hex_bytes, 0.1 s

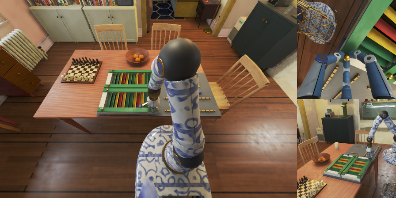R 31 697 365, 0 100 0, 1 0 100, 12, tips 0 -14 145, 13 7 146, -11 7 145. Base. Head 0 57. Camera 783, 0 84 54, 100 0 0

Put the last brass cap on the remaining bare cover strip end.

801800822800800800FEF800800800800800800800800800800800800800800
